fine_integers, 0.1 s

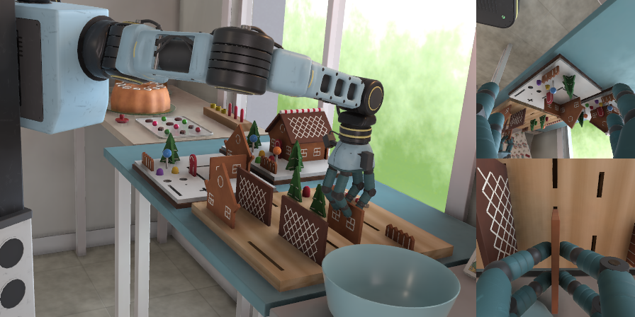R 290 -593 935, 0 0 -100, 86 -51 0, 2, tips 19 -9 130, 19 9 130, -19 8 131, -19 -10 130. L 414 218 1057, 15 -51 -85, 97 25 2, 112, tips 19 66 131, 19 -66 131, -19 -66 131, -19 66 131. Base. Camera -769 -978 1352, 82 49 -29, 53 -85 6
29010,-59331,93526,27311,15517,23,219,1858,-933,13003,1857,906,13016,-1857,827,13099,-1857,-992,13026,41399,21838,105690,16269,20916,-4391,11170,1857,6610,13104,1857,-6608,13104,-1857,-6608,13104,-1857,6614,13101,0,0,0

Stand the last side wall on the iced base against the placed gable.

29887,-57720,99594,27519,15165,-49,20,1858,-198,12697,1857,-120,12528,-1857,-405,12510,-1857,175,12493,41408,21869,105689,16265,20909,-4395,11170,1858,6610,13104,1857,-6608,13104,-1857,-6608,13104,-1857,6614,13101,5,11,2
